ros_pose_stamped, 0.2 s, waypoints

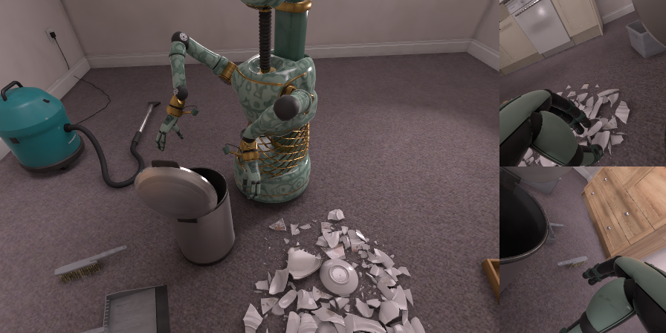R 418 -182 416, 0 0 -100, 100 0 0, 81, tips 13 -10 103, 18 89 104, 3 90 105. L 376 203 364, 31 -6 -95, -27 -96 -3, 24, tips 13 -21 104, 18 -57 105, 3 -58 105. Camera 825 677 1089, -52 -53 -68, -69 72 -3
right_pose: {position: {x: 0.4184, y: -0.1815, z: 0.4165}, orientation: {x: -0.707, y: -0.707, z: 0.000, w: 0.001}}
right_gripper: {position: 0.0806}
right_thumb: {thumb_x: 0.0126, thumb_y: -0.0103, thumb_z: 0.1033}
right_index: {index_x: 0.0178, index_y: 0.0890, index_z: 0.1043}
right_middle: {middle_x: 0.0034, middle_y: 0.0896, middle_z: 0.1053}
left_pose: {position: {x: 0.3758, y: 0.2028, z: 0.3637}, orientation: {x: 0.977, y: -0.137, z: 0.162, w: 0.010}}
left_gripper: {position: 0.0241}
left_thumb: {thumb_x: 0.0130, thumb_y: -0.0212, thumb_z: 0.1039}
left_index: {index_x: 0.0177, index_y: -0.0574, index_z: 0.1047}
left_middle: {middle_x: 0.0034, middle_y: -0.0585, middle_z: 0.1047}

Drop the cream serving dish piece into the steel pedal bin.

right_pose: {position: {x: 0.4184, y: -0.1813, z: 0.4166}, orientation: {x: -0.707, y: -0.707, z: 0.001, w: 0.000}}
left_pose: {position: {x: 0.3553, y: 0.2430, z: 0.3341}, orientation: {x: 0.983, y: -0.068, z: 0.169, w: 0.024}}
left_gripper: {position: 0.0236}
left_thumb: {thumb_x: 0.0129, thumb_y: -0.0225, thumb_z: 0.1041}
left_index: {index_x: 0.0177, index_y: -0.0569, index_z: 0.1045}
left_middle: {middle_x: 0.0033, middle_y: -0.0580, middle_z: 0.1046}
